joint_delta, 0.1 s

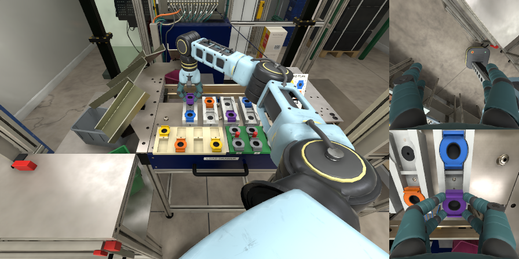R joints 80 52 -74 60 81 -94 -42, 564 -433 63, 0 0 -100, 66 75 0, 27, tips 19 -21 130, 19 22 130, -19 22 130, -19 -21 130. L joints 8 145 2 69 -39 115 -102, 328 464 448, 0 0 -100, 0 -100 0, 112, tips 19 66 131, 19 -66 131, -19 -66 131, -19 66 131. Torso joints 706. Base. Head -42 48. Camera 112 -53 504, 50 -45 -75, -67 -74 0

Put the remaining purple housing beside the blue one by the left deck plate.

R488500499499499512497485t500508497i500487496m500488496r500512496 E500500
